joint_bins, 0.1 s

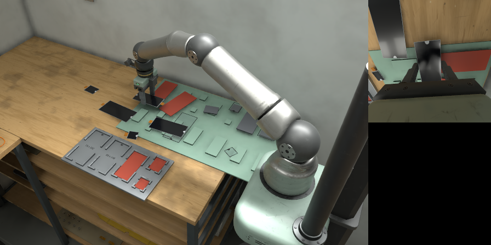R joints 15 63 -4 58 5 59 -20, 693 -204 50, 0 0 -100, 1 -100 0, 59. Torso joints 590. Base. Camera -19 728 990, 36 -63 -69, -87 -49 -1

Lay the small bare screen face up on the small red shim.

117 119 122 148 134 117 155 128 128 128 128 128
